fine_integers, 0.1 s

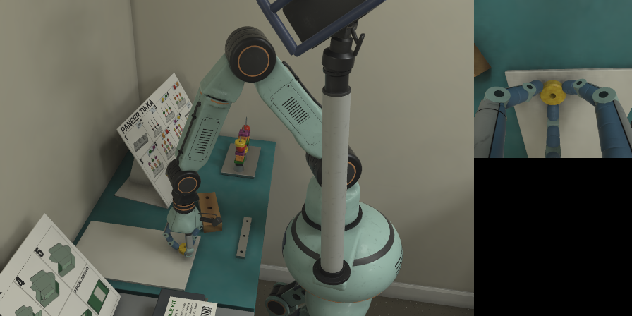R 304 205 25, 1 0 -100, 29 96 0, 31, tips 0 -24 146, 20 11 146, -21 12 146. Base. Camera -152 996 978, 30 -76 -58, -92 -39 4
30442,20528,2537,4524,31011,12,3126,0,-2395,14632,1959,1144,14626,-2084,1241,14617,0,0,0

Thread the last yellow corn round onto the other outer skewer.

30442,20528,2937,4523,31011,12,1639,0,-1869,14419,1239,740,14310,-1378,837,14305,-16,-8,0
